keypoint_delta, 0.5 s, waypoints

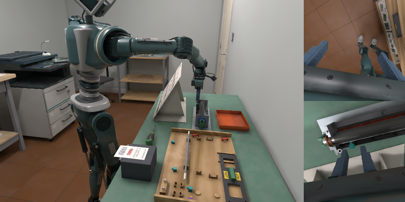R 276 434 1202, -1 100 0, -22 0 -97, 27. L -267 262 1644, 0 100 0, 62 0 -78, 110. Base. Camera 532, 0 35 94, 100 1 0

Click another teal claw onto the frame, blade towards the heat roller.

R483490364513499495488499505 L500500500 B500500500
